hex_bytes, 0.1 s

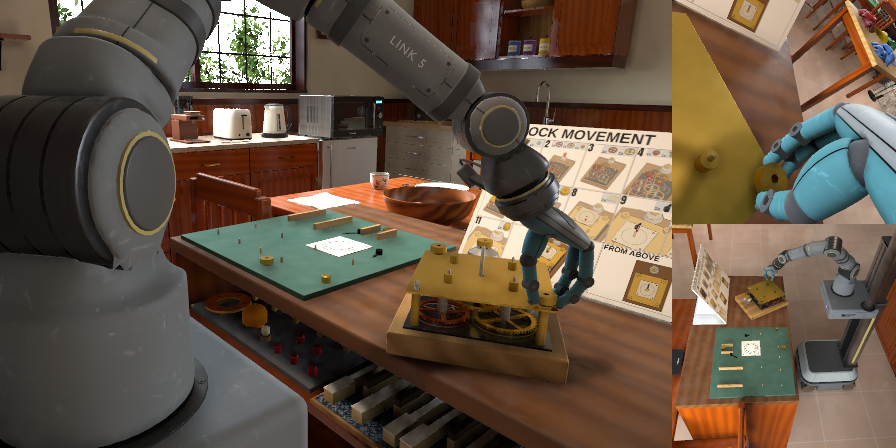R 250 225 532, -7 100 0, 100 7 3, 16, tips 10 22 104, 21 50 106, 5 50 105. Base. Camera 323, 0 26 97, 100 -1 0

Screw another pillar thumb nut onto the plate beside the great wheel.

7F98047FF80781A9D6FC5800800800800800800800800800800800800
